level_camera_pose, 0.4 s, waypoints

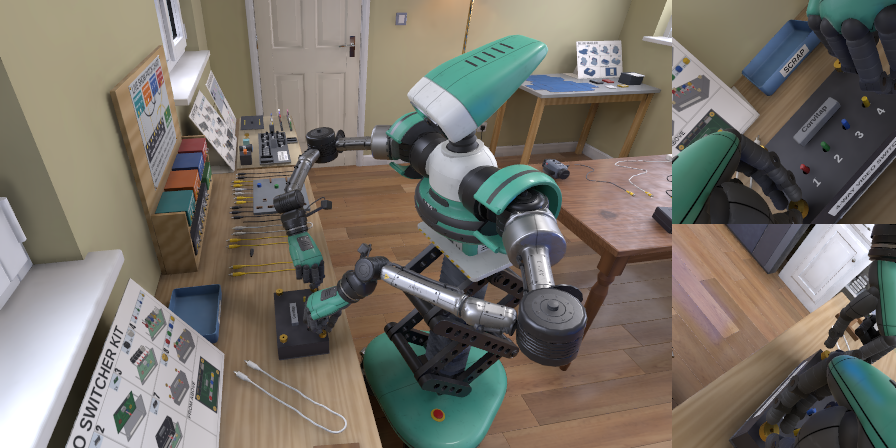R -56 721 841, 0 100 0, 47 0 -88, 5, tips 15 37 125, 24 57 125, 6 57 126, -10 40 66, -21 39 59. L -23 722 678, 0 100 0, 100 0 -9, 4, tips 15 -37 125, 24 -56 125, 7 -57 126, -10 -40 66, -21 -39 59. Base. Camera 805, 0 54 84, 100 -1 0
R486680460500600500547500412005t500500500i500500500m500500500r500500500l500500500 L494680420500600500600500491004t500500500i500500500m500500500r500500500l500500500 B500500500

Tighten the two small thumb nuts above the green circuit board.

R485680460499600500598501480005t501501499i501499499r500500501 L494680420499600500570501571004t500500499m500500499
